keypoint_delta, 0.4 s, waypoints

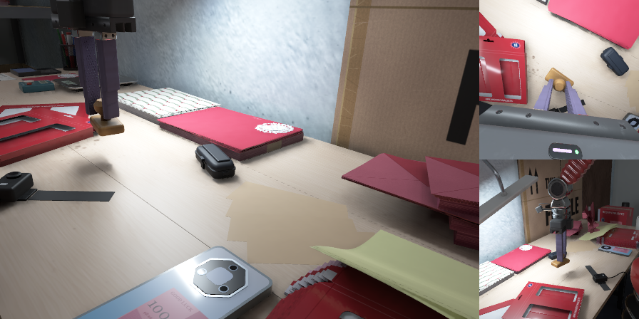R -215 152 579, -1 100 0, 85 0 -53, 30. Camera 239, 1 38 93, 100 -3 0

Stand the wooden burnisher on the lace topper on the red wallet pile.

R647500490529501486475501515
